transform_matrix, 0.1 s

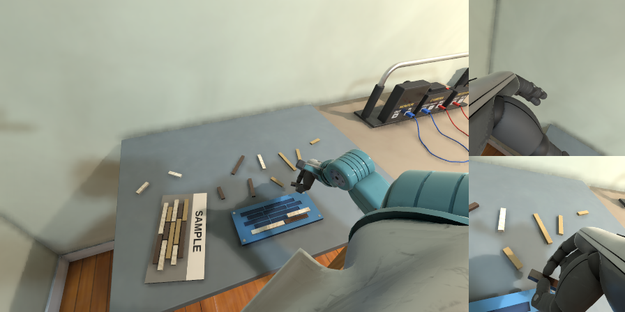R 288 -461 910, 24 27 -93, 47 -87 -13, 1, tips 18 34 107, 19 57 108, 6 45 63. L 461 95 1454, 22 -83 -50, -94 -32 11, 96, tips 15 12 123, 21 -106 124, 4 -106 125. Base. Head -41 44. Camera 110 -53 1429, 54 -47 -70, -65 -76 0
right matrix: 0.846 0.475 0.244 0.288 0.411 -0.871 0.268 -0.461 0.340 -0.126 -0.932 0.910; gripper: 0.001; thumb: 0.018 0.034 0.107; index: 0.019 0.057 0.108; middle: 0.006 0.045 0.063
left matrix: 0.249 -0.943 0.223 0.461 -0.452 -0.316 -0.834 0.095 0.857 0.107 -0.505 1.454; gripper: 0.096; thumb: 0.015 0.012 0.123; index: 0.021 -0.106 0.124; middle: 0.004 -0.106 0.125
base: 0.000 0.000 0.000
head: -0.711 0.775

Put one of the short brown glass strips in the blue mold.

right matrix: 0.776 0.603 0.186 0.281 0.535 -0.785 0.313 -0.433 0.335 -0.143 -0.931 0.908; gripper: 0.000; thumb: 0.018 0.040 0.104; index: 0.020 0.051 0.105
left matrix: 0.249 -0.943 0.223 0.461 -0.452 -0.317 -0.834 0.095 0.856 0.107 -0.505 1.454
head: -0.710 0.775
